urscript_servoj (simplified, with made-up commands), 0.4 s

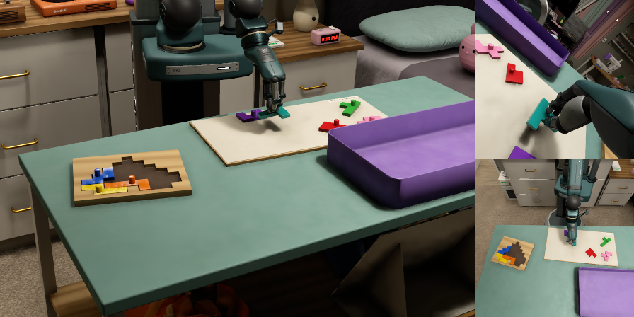R joints -15 13 119 12 4, 551 146 70, -3 3 -100, 98 21 -2, 4, tips 15 36 124, 23 55 125, 7 57 126. Torso joints 485. Camera 2045 -248 712, -87 18 -45, 20 98 1
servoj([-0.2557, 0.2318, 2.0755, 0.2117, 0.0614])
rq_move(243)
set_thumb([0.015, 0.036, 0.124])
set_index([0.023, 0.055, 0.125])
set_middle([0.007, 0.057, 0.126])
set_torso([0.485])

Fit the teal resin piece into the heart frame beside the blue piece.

servoj([-0.1397, 0.2707, 1.9265, 0.5081, 0.5750])
rq_move(255)
set_thumb([0.014, 0.042, 0.122])
set_index([0.023, 0.052, 0.124])
set_middle([0.006, 0.053, 0.124])
